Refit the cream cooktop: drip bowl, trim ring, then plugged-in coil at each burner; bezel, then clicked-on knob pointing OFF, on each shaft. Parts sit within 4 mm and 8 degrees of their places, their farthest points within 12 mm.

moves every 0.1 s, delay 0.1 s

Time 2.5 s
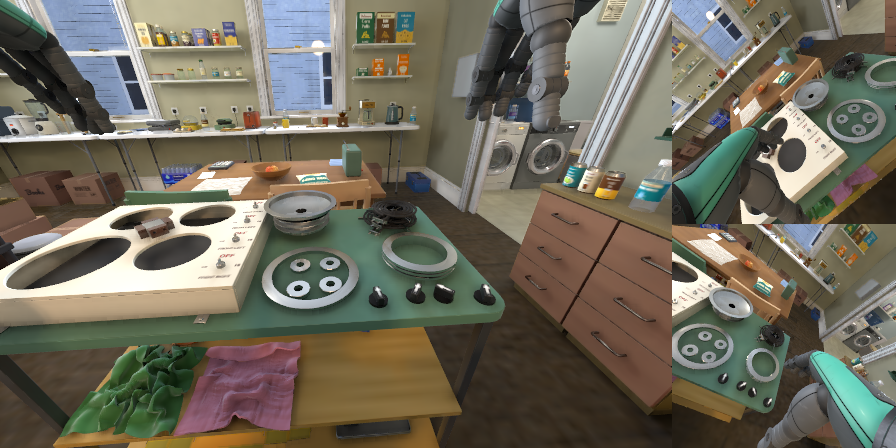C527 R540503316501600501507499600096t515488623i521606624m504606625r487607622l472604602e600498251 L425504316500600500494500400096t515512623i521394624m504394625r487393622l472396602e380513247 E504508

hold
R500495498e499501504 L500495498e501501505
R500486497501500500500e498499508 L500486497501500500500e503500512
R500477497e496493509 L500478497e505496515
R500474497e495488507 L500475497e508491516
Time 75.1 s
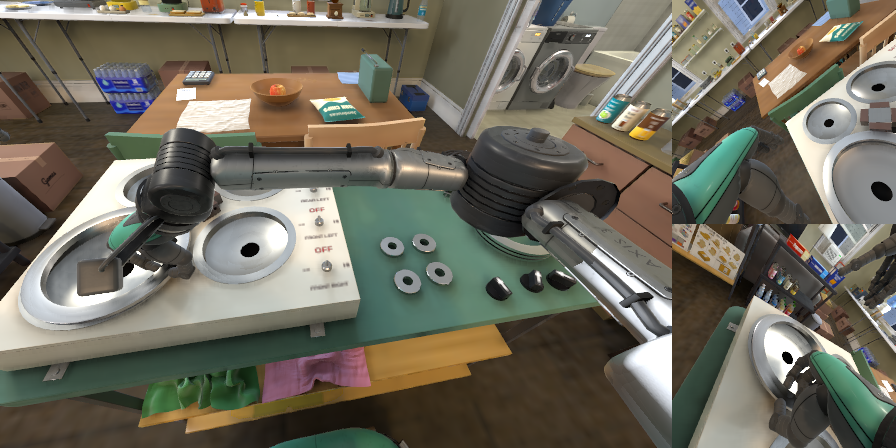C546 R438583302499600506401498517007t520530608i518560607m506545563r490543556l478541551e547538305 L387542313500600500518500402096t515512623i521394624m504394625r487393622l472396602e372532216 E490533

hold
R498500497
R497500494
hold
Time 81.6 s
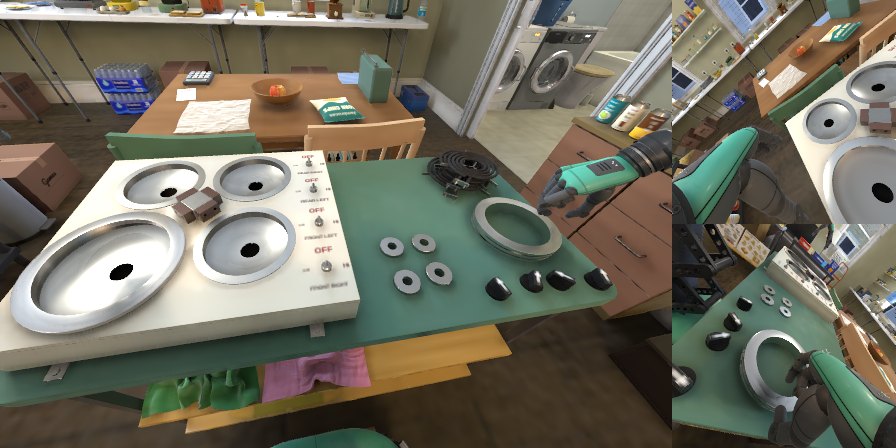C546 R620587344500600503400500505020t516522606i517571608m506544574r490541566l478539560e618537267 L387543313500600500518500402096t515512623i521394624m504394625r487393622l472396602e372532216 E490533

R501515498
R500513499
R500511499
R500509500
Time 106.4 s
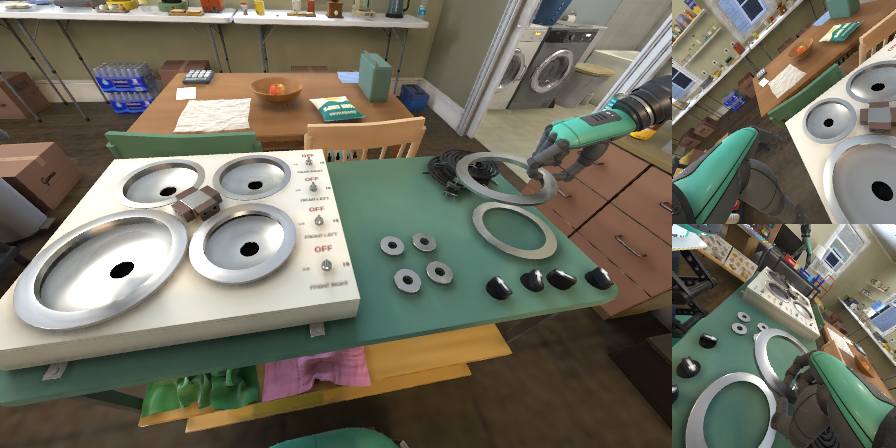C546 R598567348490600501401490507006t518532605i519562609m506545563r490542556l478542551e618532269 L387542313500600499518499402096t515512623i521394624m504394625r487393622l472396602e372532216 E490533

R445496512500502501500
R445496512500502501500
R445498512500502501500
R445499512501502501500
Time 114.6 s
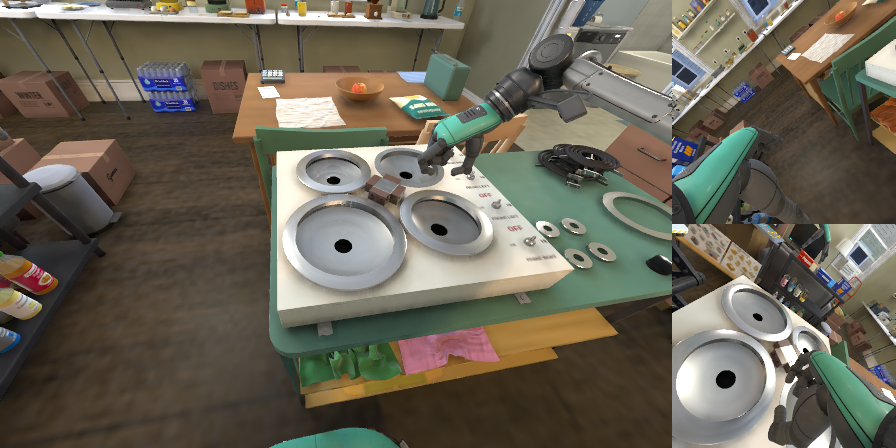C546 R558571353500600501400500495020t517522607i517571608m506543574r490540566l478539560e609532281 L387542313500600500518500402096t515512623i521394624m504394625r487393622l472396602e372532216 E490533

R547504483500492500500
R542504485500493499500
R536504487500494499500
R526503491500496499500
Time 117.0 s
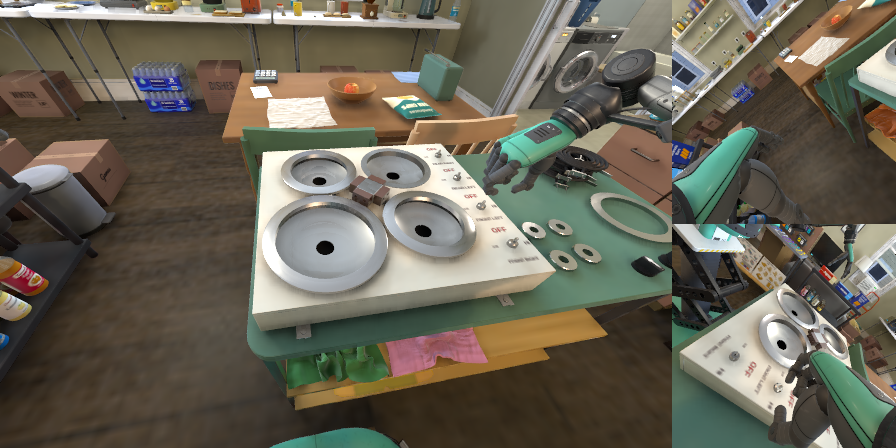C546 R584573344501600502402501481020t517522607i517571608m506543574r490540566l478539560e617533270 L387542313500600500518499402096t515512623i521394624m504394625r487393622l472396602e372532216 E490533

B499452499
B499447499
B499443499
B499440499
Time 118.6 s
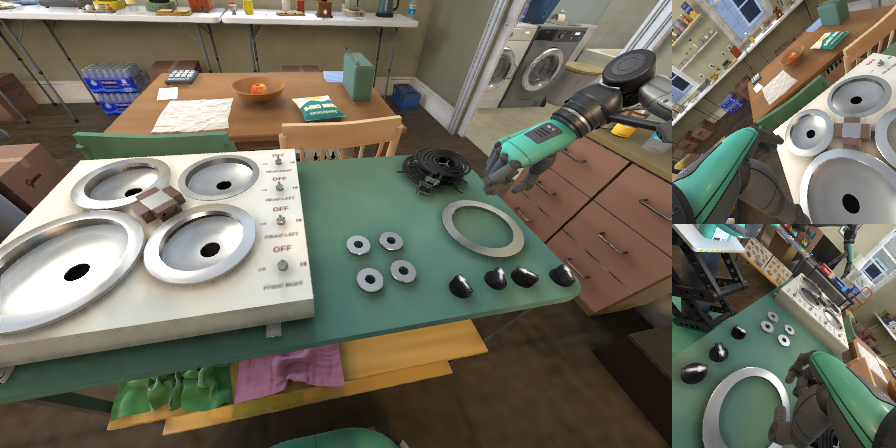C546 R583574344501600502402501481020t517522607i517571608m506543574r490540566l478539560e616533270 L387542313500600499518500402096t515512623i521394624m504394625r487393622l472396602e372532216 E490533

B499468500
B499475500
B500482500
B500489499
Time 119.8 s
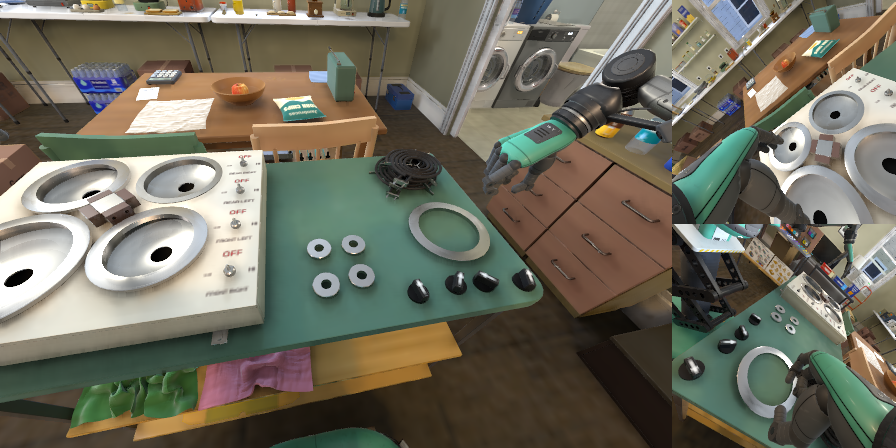C546 R583573344501600502402501481020t517522607i517571608m506543574r490540566l478539560e617533270 L387542313500600499518500402096t515512623i521394624m504394625r487393622l472396602e372532216 E490533

R501529500500505500500
R502535500500506500500
R502536500500505501500
R501532500500504501500
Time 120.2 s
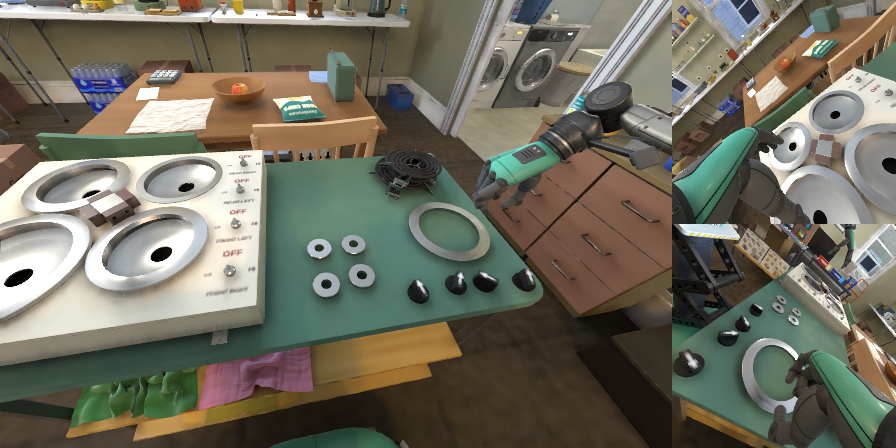C546 R584585344501600501401501487020t517522607i517571608m506543574r490540566l478539560e618536268 L387542313500600499518500402096t515512623i521394624m504394625r487393622l472396602e372532216 E490533

R501526500500503500500
R500520499
R500515499
R500511500
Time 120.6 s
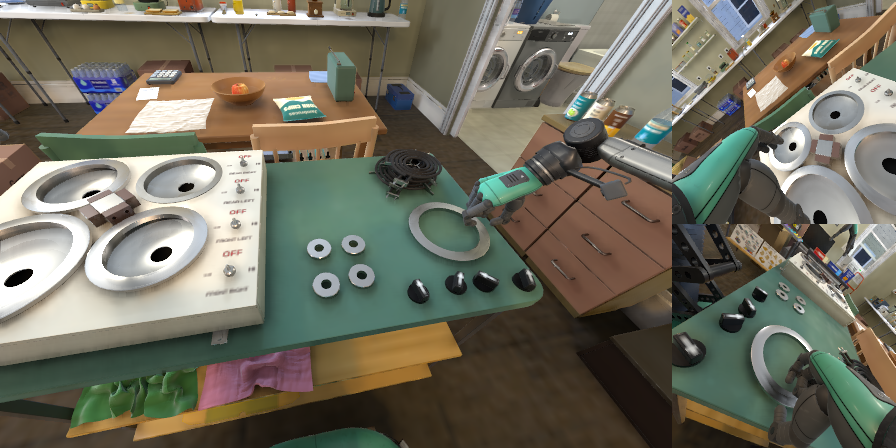C546 R584597344501600501400501491020t517522607i517571608m506543574r490540566l478539560e618538268 L387542313500600499518500402096t515512623i521394624m504394625r487393622l472396602e372532216 E490533

R500506500
hold
hold
Rt501505500i500496501
hold
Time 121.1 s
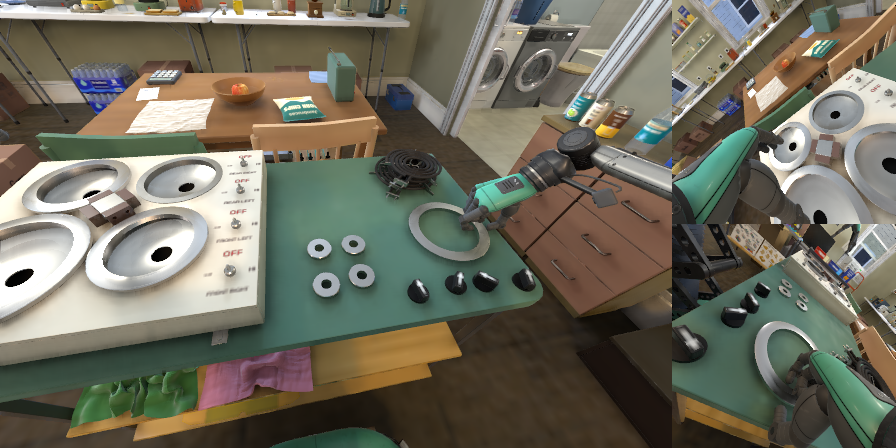C546 R584600344501600501400501491019t517522606i517570607m506543574r490540566l478539560e618539268 L387542313500600500518500402096t515512623i521394624m504394625r487393622l472396602e372532216 E490533

Ri500496501
Rt500503500i500495500
hold
Rt500502500i500495500
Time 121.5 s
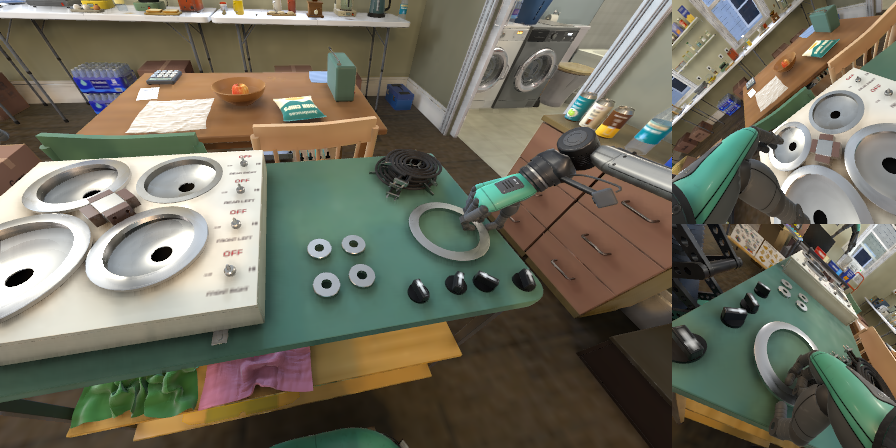C546 R584600344500600501400501491012t517527606i517566607m506543574r490540566l478539560e618539268 L387542313500600500518500402096t515512623i521394624m504394625r487393622l472396602e372532216 E490533

Rt500502500i500496501
Rt500503500i500498501
Rt500501499i500499499
Rt501505497i501495497m500500498r500501498l501500498
Rt501508496i502491496m500500497r500500497
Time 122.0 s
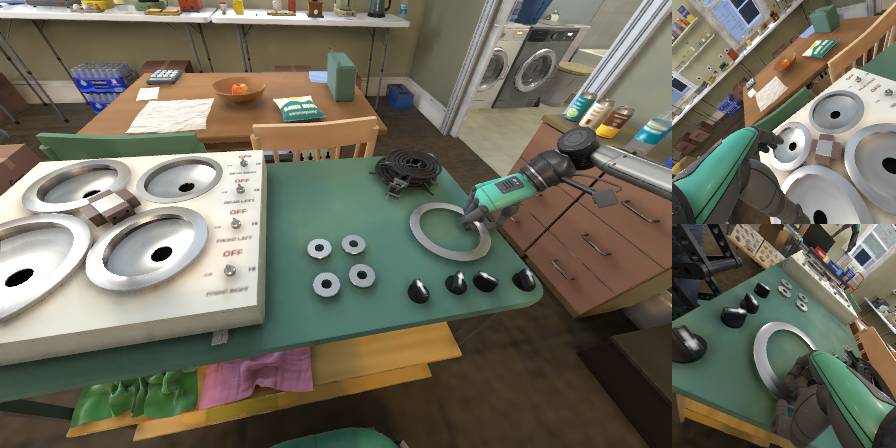C546 R584600344500600501400501491008t517529607i518562608m506543574r490540566l478539560e618539268 L387542313500600500518500402096t515512623i521394624m504394625r487393622l472396602e372532216 E490533

Rt501509496i502491496m500500497l501500497
R501497500t501509497i502489496m500500497r500500497
R501489500t500509496m500500497r500500497l501500497
R500478500m500500497
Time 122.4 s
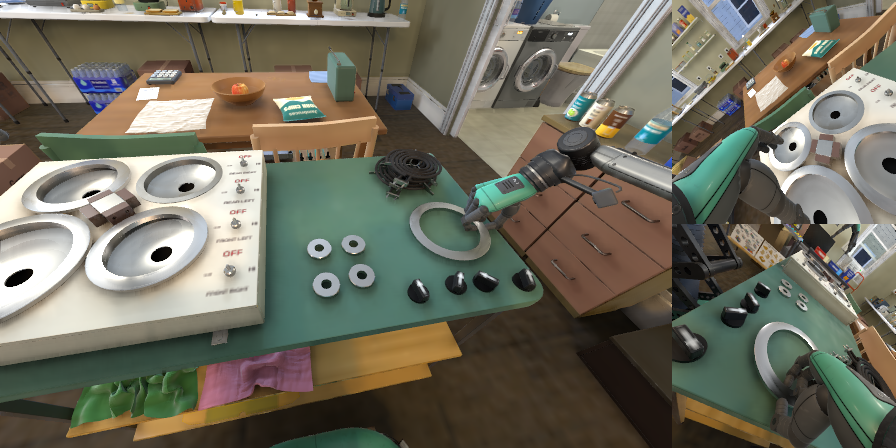C546 R584600344500600501400501491007t518531606i519562607m506543571r490540563l479539557e618539268 L387542313500600499518500402096t515512623i521394624m504394625r487393622l472396602e372532216 E490533

R500467499t500509496m500500497r500500497l500500498
R499461500i502488494m500500497l500500498
R498461500e500491501
R490466500500501500500i502488493m500500497r500501497l500501498e500490501
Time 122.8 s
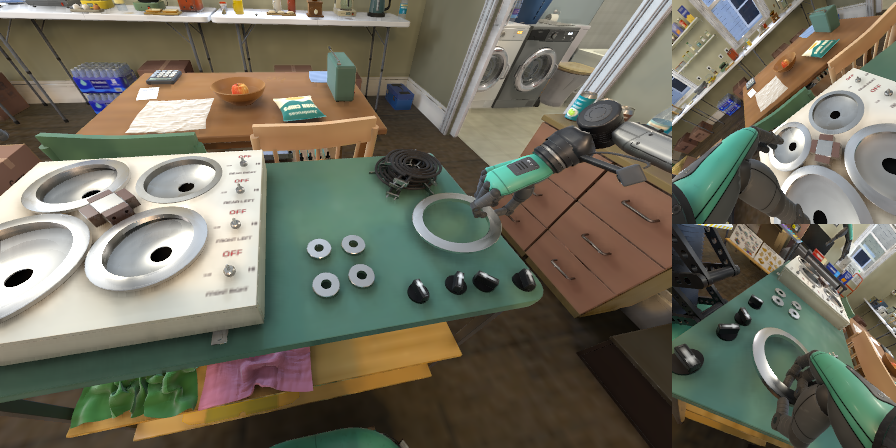C546 R584587344501600502400501491006t517532605i519562609m506544567r490540560l479539554e618537267 L387542313500600500518500402096t515512623i521394624m504394625r487393622l472396602e372532216 E490533

R477472501500502500500
R464478502500503501500
R454482502499504501500t501507498m500501498r500501499l500501499
R449486502499505501500
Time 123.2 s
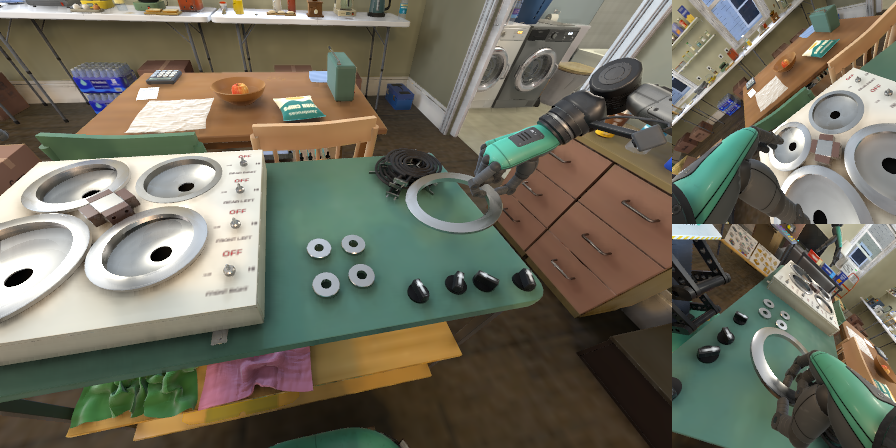C546 R575575344500600502400501494005t517532605i519562609m506544564r490541557l479540552e618533269 L387542313500600499518500402096t515512623i521394624m504394625r487393622l472396602e372532216 E490533

R448488503500505501500
R447490503500505501500i501488492m500501500r499501499l500501499
R447491503500505501500e488496516
R447493502501505502500
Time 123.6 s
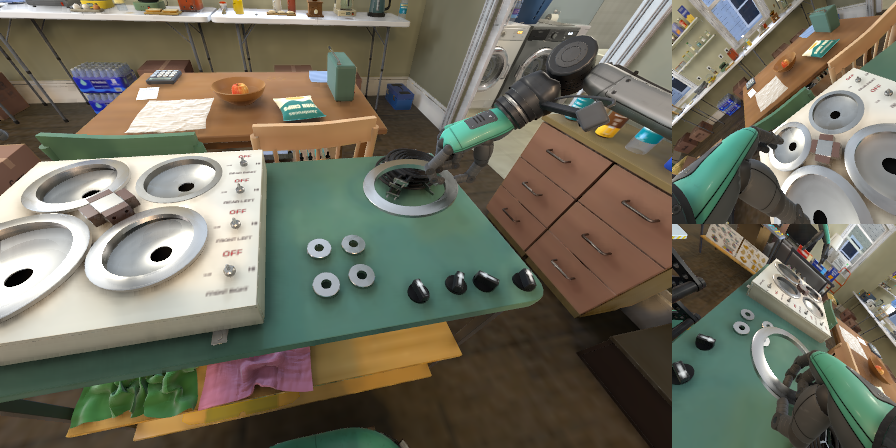C546 R552569346500600501400500502006t518532606i519562609m506545562r490542556l478541551e613533275 L387542313500600499518500402096t515512623i521394624m504394625r487393622l472396602e372532216 E490533

R448494502501505502500
R448495502500505501500
R447495503500505501500
R447496503500505501500e476494521
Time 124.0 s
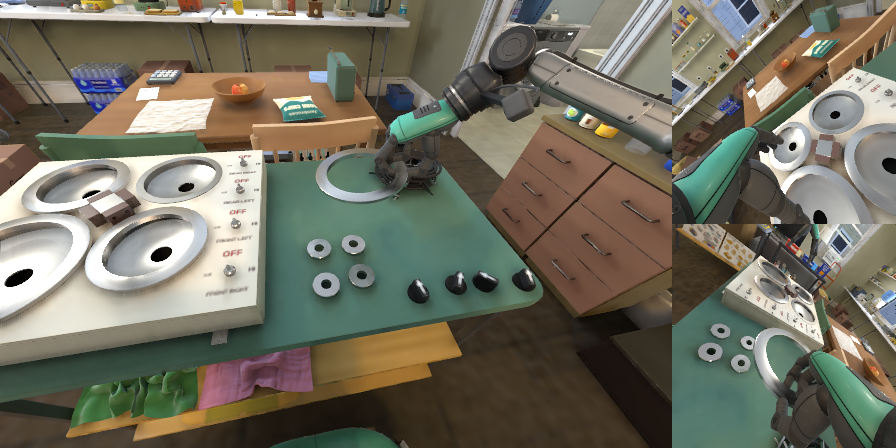C546 R529567347499600501400498509007t518532606i518562608m506545563r490542556l478542551e606532284 L387542313500600499518500402096t515512623i521394624m504394625r487393622l472396602e372532216 E490533

R447496503501505501500e475493520
R447496503501505501500e472494520
R447498503500505501500e470496519
R447498503501506502500e466495519
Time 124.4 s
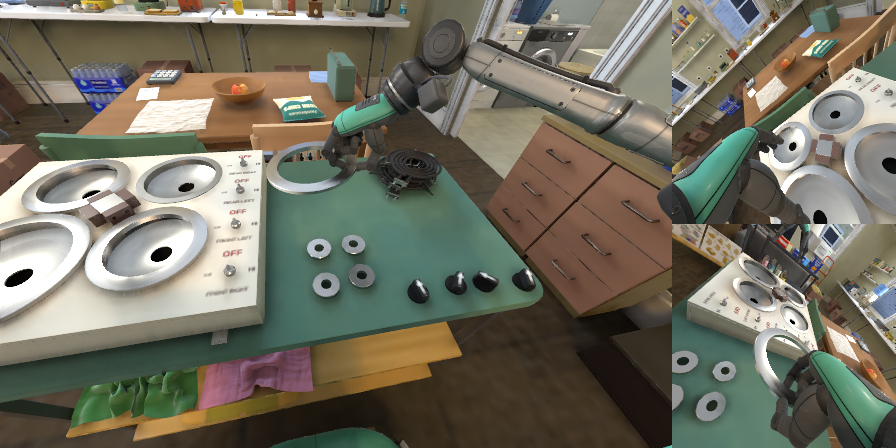C546 R505565348498600501401498517007t518532606i518562608m506545563r490542556l478542551e594530294 L387542313500600499518499402096t515512623i521394624m504394625r487393622l472396602e372532216 E490533

R447499503501506502500e465495517
R447498503501505501500e462494515
R447500503501505501500e458495514
R447501503501505501500e458494510
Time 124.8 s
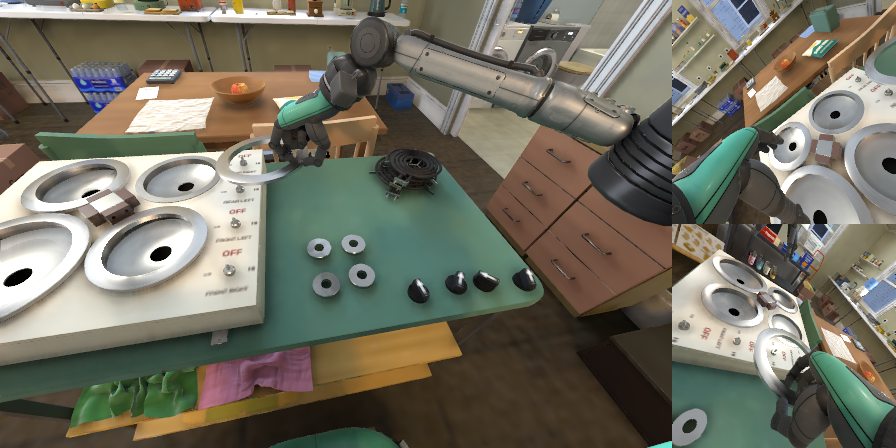C546 R482564350497600502403496525007t518532606i518562608m506545563r490542556l478542551e578527301 L387542313500600499518499402096t515512623i521394624m504394625r487393622l472396602e372532216 E490533

R448502504501506501500
R448503504501506501500
R447505504501505501500
R450507503501505501500
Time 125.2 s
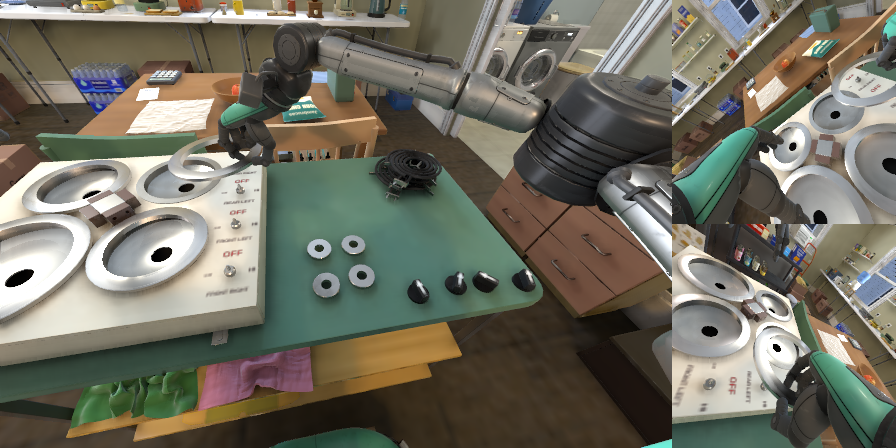C546 R458566351496600503405495532007t518532606i518562608m506545563r490542556l478542551e558526305 L387542313500600499518500402096t515512623i521394624m504394625r487393622l472396602e372532216 E490533

R456508503501504501500
R467510503501503501500e467502494
R480511502501503501500
R491509502
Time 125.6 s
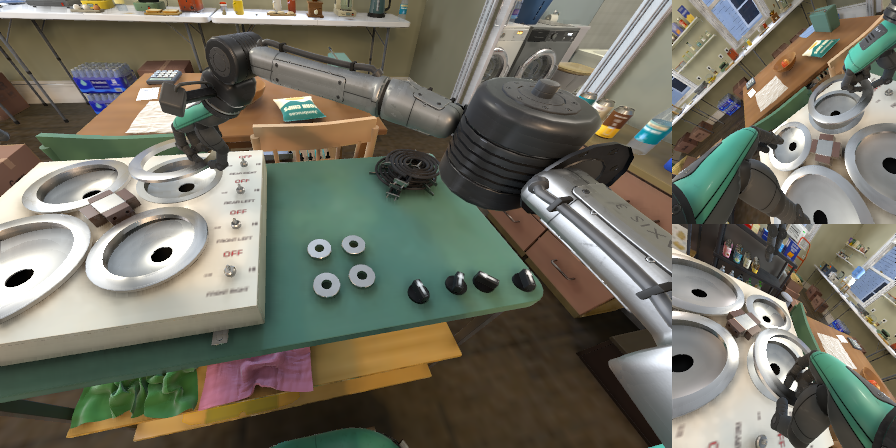C546 R439569352495600503407494537007t518532606i518562608m506545563r490542556l478542551e538527303 L387542313500600499518499402096t515512623i521394624m504394625r487393622l472396602e372532216 E490533

R497504501t500507498i503487492r500501500
R500501501501500501500
hold
hold
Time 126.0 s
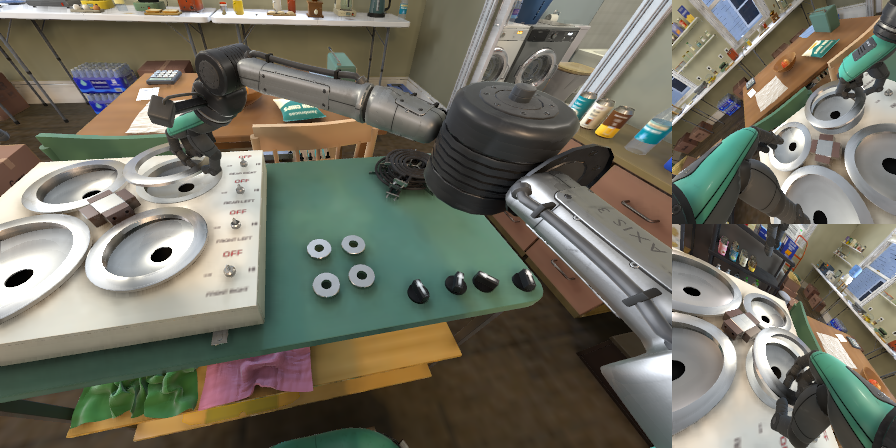C546 R436572352494600504408493539007t518531606i519561608m506545563r490543556l478542551e535528303 L387542313500600499518500402096t515512623i521394624m504394625r487393622l472396602e372532216 E490533

R499505502
R497512504
R497516504500500499500t500506498i501489492
R498516502500500498500
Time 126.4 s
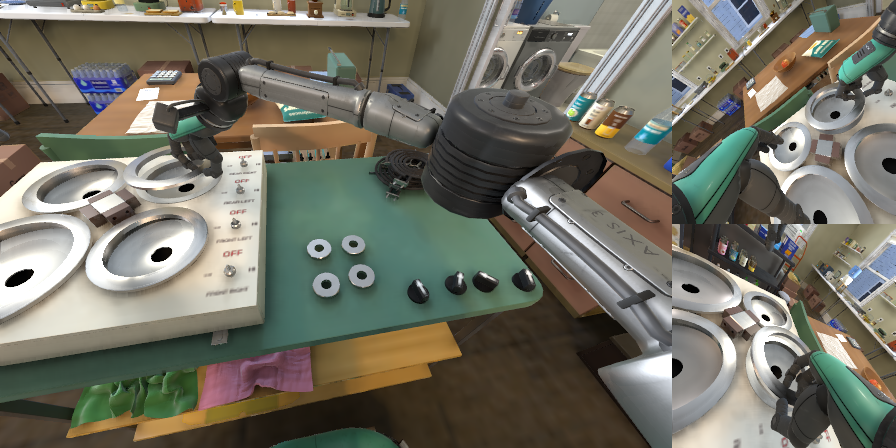C546 R436574353494600504408493539007t518531606i519561608m506545563r490543556l478542551e534530302 L387542313500600500518500402096t515512623i521394624m504394625r487393622l472396602e372532216 E490533

R499513500500500498500
R500510500500500498500
R501508500499500498500
R501507500499500498500
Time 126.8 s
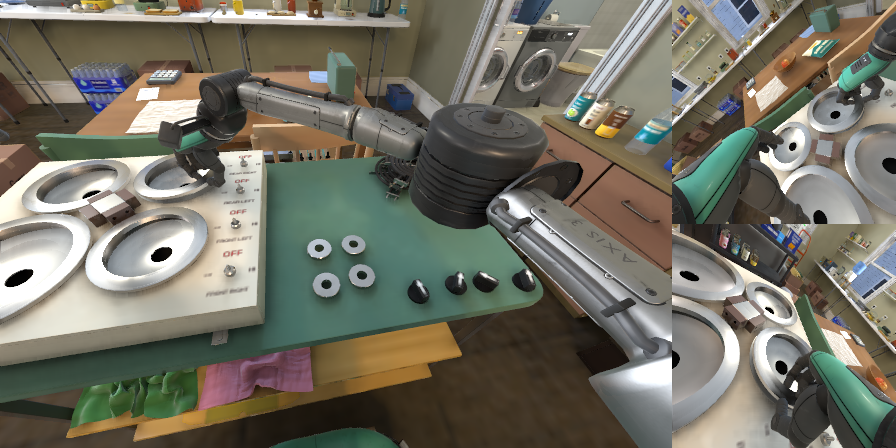C546 R435581354498600504408496539007t518531606i518561608m506545563r490543556l478542551e532532302 L387542313500600499518500402096t515512623i521394624m504394625r487393622l472396602e372532216 E490533

hold
hold
R500499499
hold
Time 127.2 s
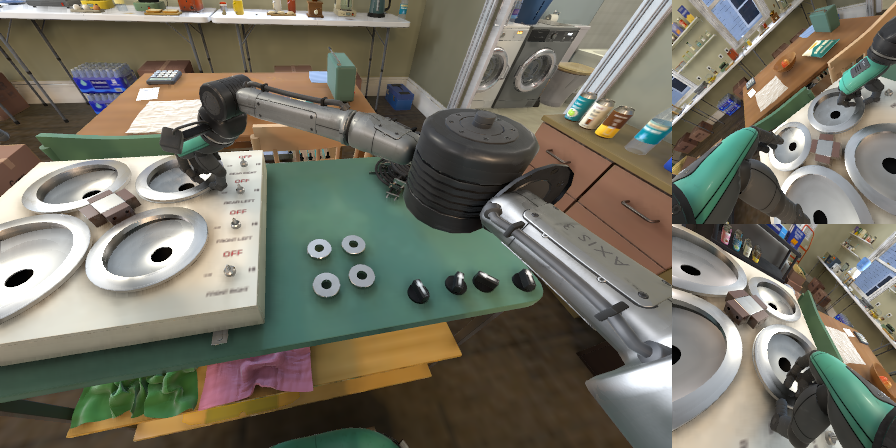C546 R436583354499600503408498539008t518531607i518561607m506545563r490543556l478542551e530533301 L387542313500600499518500402096t515512623i521394624m504394625r487393622l472396602e372532216 E490533

hold
R499500497
R498500494
R498499495
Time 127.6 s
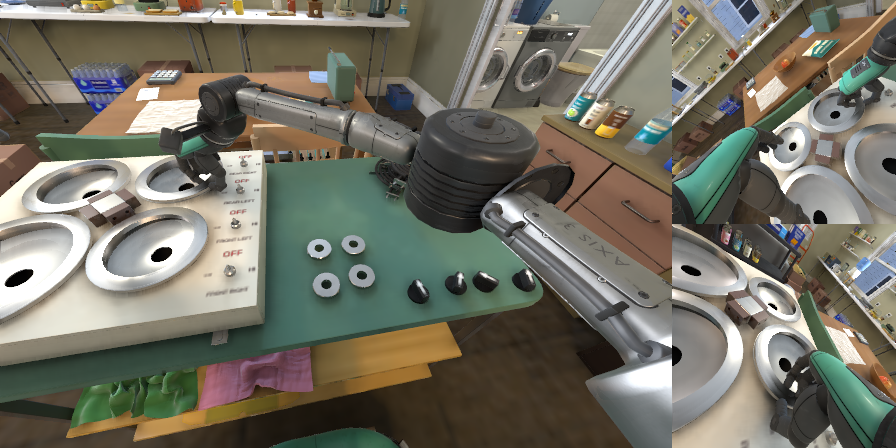C546 R435583353499600503408498539008t518531607i518561608m506545563r490543556l478542551e531533301 L387542313500600499518499402096t515512623i521394624m504394625r487393622l472396602e372532216 E490533

hold
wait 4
R501499500
hold
hold
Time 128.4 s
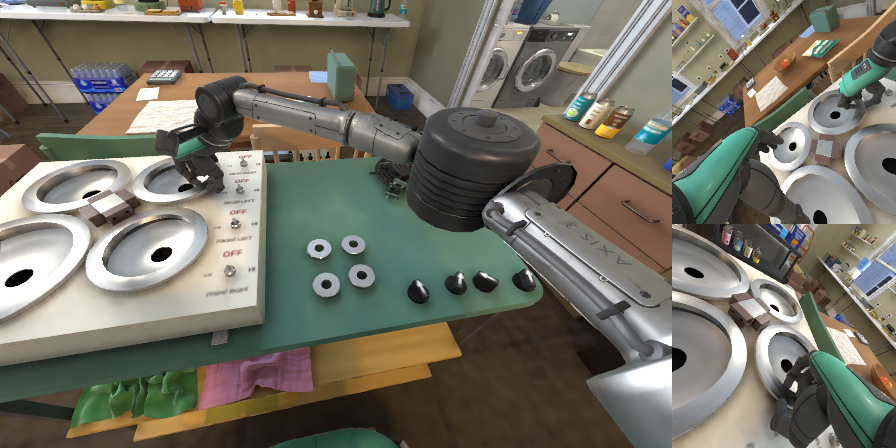C546 R435583352499600503408498539008t518531607i518561608m506545563r490543556l478542551e531533301 L387542313500600499518500402096t515512623i521394624m504394625r487393622l472396602e372532216 E490533

hold
R501499501
R501499503
hold
R500500500
hold
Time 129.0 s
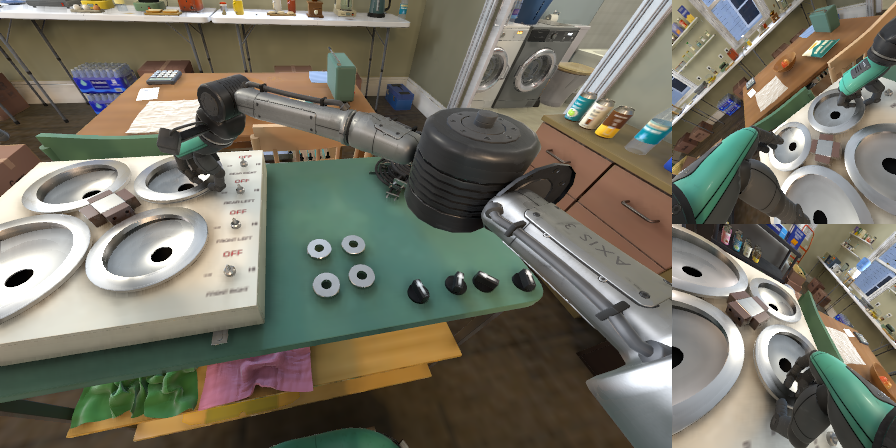C546 R435583353499600503408498539008t518531607i518561608m506545563r490543556l478542551e531533301 L387542313500600499518500402096t515512623i521394624m504394625r487393622l472396602e372532216 E490533

hold
Rt499505498i502492496
Rt500502499i501497498
Rt500499500i500501500
Rt500498500i499501500
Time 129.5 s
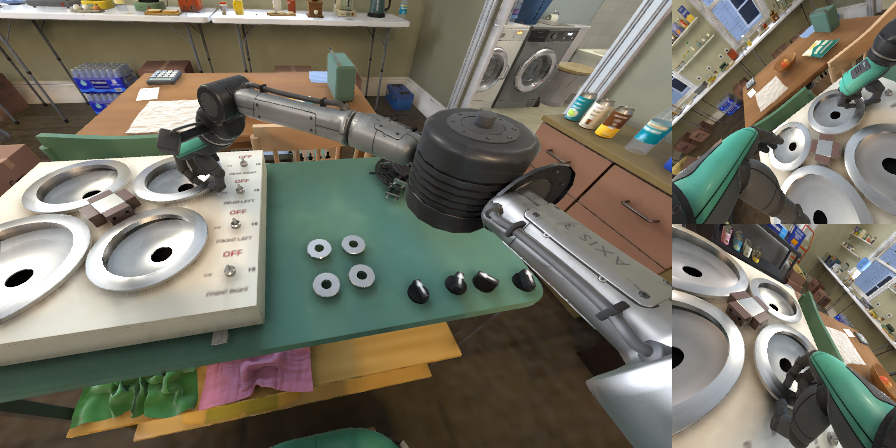C546 R435583353499600503408498539008t518530607i519562608m506545563r490543556l478542551e531533301 L387542313500600499518500402096t515512623i521394624m504394625r487393622l472396602e372532216 E490533

Rt500497500i499502500
Rt500497500i500502499
Rt499495500i499506499m500499502r500499501l500499501
Rt499494500i499507500m500499505r500499502
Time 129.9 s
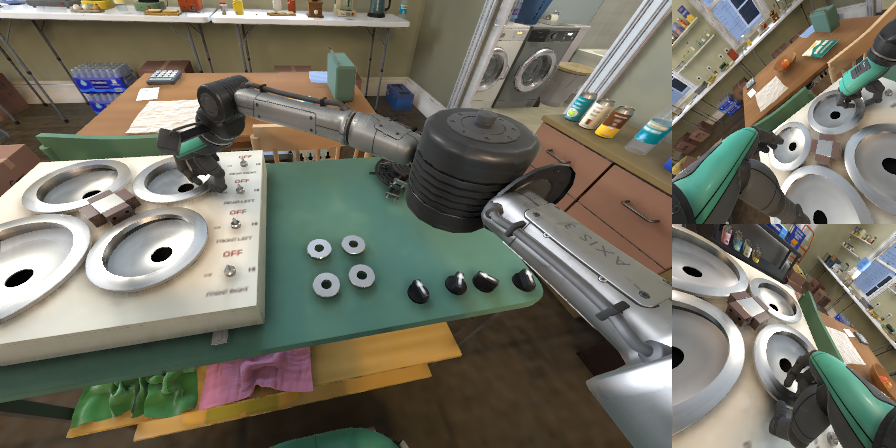C546 R435583353499600503408498539013t518527607i518564607m506545563r490543556l478542551e531533301 L387542313500600499518500402096t515512623i521394624m504394625r487393622l472396602e372532216 E490533

Rt499496499m500500506r500498506l501498505
Rm500500506r500499504l501499503
R501499500m500500506r500498504l501499506
R500492500m500499505r500498503
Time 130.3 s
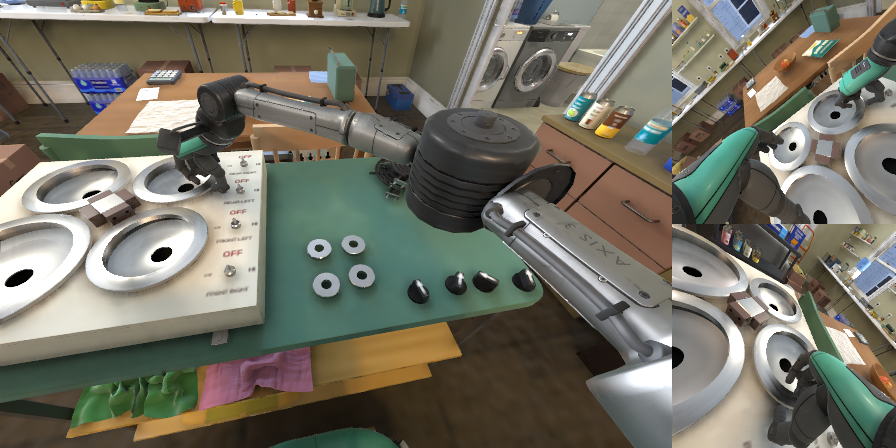C546 R435583353499600503408498539020t517522606i517571608m506544570r490541561l478540555e531533301 L387542313500600499518500402096t515512623i521394624m504394625r487393622l472396602e372532216 E490533

R500484500r500499503l501499504
R500476499l500500502
R500472499r500500502l500500501e498484499
R500473500r500500502l500500501
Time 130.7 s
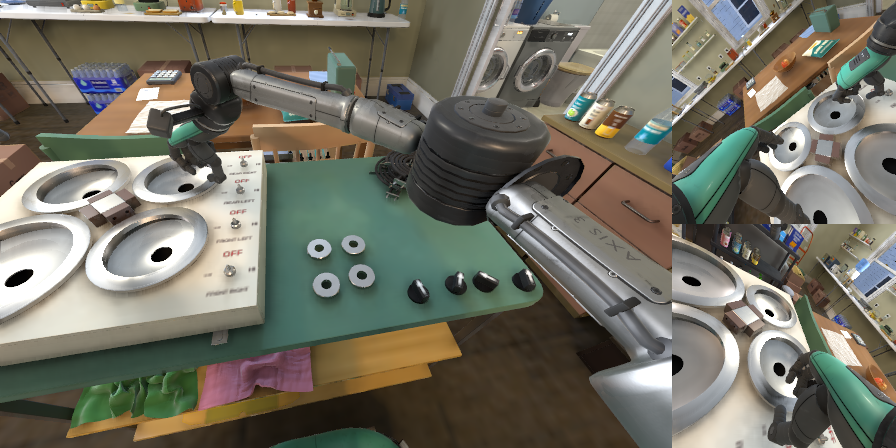C546 R435575353499600503408498539020t517522606i517571608m506544574r490539564l479539559e531531301 L387542313500600499518499402096t515512623i521394624m504394625r487393622l472396602e372532216 E490533

R500479500
R500489500r500501501
hold
hold
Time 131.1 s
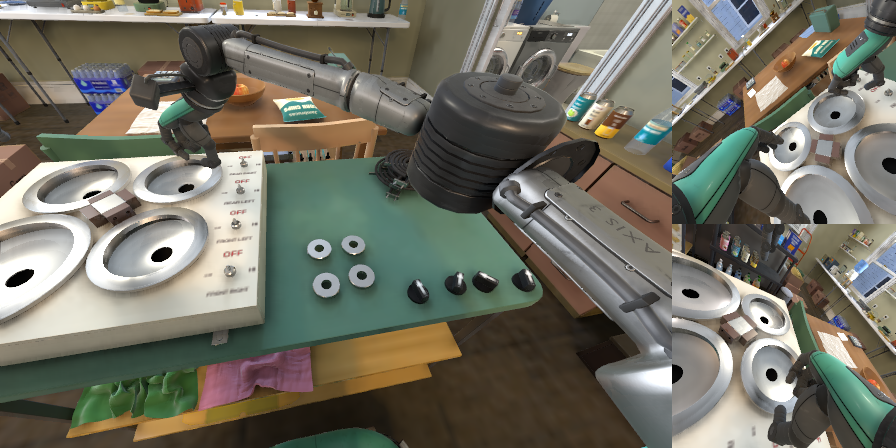C546 R435568353499600503408498539020t517522606i517571608m506544574r490540566l478539560e530526301 L387543313500600499518500402096t515512623i521394624m504394625r487393622l472396602e372532216 E490533

hold
Rt500500501i500501502m500500501
Rt501495509i499508511m499501512r500499505l501499501
Rt502483517i501521517m498511533r499501524l502497513
Rt500472516i503528514m498539547r497526550l499509538
Rt499471508i504522506m498559538r494560550l494540547
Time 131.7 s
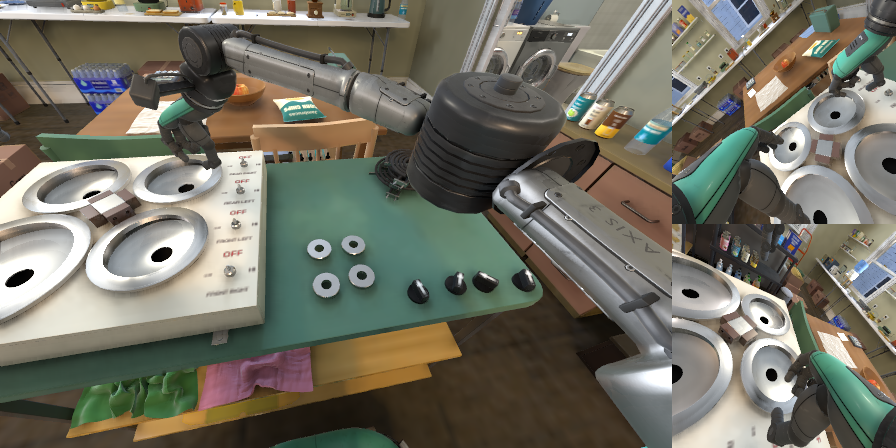C546 R435568353499600503408498539031t518517615i516580619m506544588r490538573l479537563e530526301 L387543313500600499518500402096t515512623i521394624m504394625r487393622l472396602e372532216 E490533

Rt497482501i504510500m499552518r499560531l491567528
Rt498492498i502506498m500526502r500543506
Ri501504499m500510499r502517498l499526495
Rr500508498l500509495
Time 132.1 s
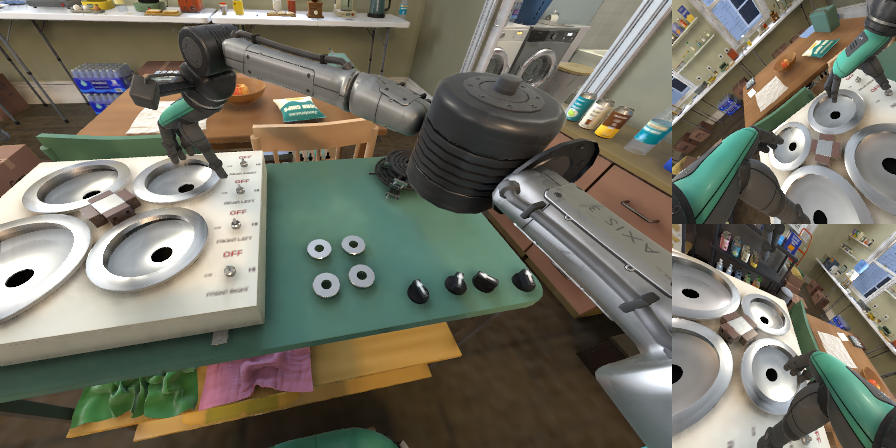C546 R435568353499600503408498539096t516489623i520602625m504603625r487599623l472596607e530526301 L387543313500600499518500402096t515512623i521394624m504394625r487393622l472396602e372532216 E490533

hold
Rl500504498
hold
hold
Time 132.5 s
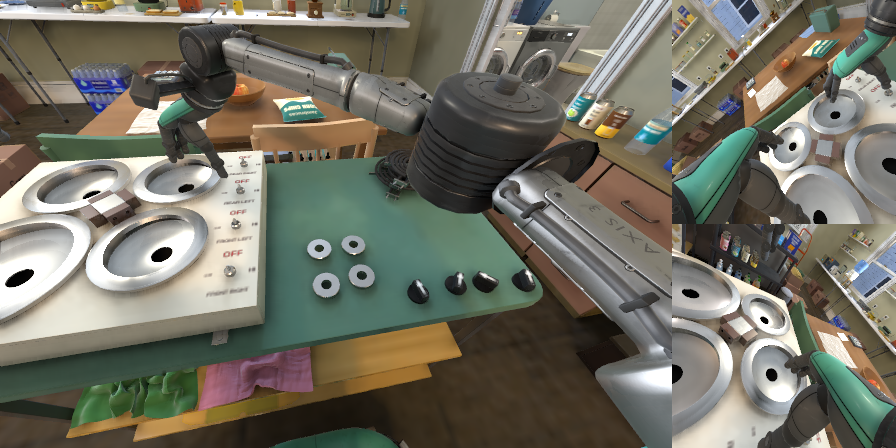C546 R435568353499600503408498539096t515488623i521606624m504606625r487607621l472603603e530526301 L387543313500600499518500402096t515512623i521394624m504394625r487393622l472396602e372532216 E490533

R509500503500501500500t500509502i500497501m500496500r500497500l500497502
R519501506500502500500t500515501i500492501m500491500r500491500l500492504
R530501511500503500500t500517501i500489501m500487500r500488500l500491504
R538502514500504500500t500513500i500487500m500487500r500488500l500492504e533497508
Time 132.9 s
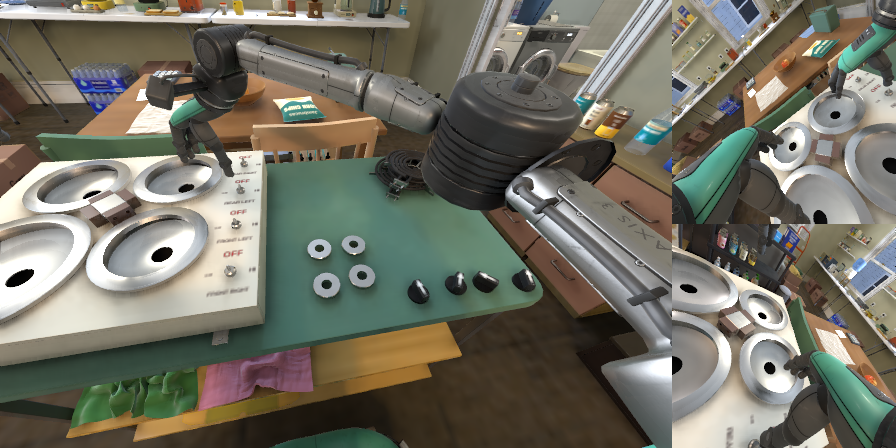C546 R440568355499600503409498541086t516499624i521600625m504600625r487601621l472599605e534526302 L387543313500600500518500402096t515512623i521394624m504394625r487393622l472396602e372532216 E490533

R545502517500506500500t499513500i500489500m500487500r500488500l500494503
R549502518499506499500t499506500i500488500m500488500r500488500l500490502
R550503518499506499500t500505500i500489500m500489500r500488500
R550503518500506500500t500503500i500495500m500495500r500495500
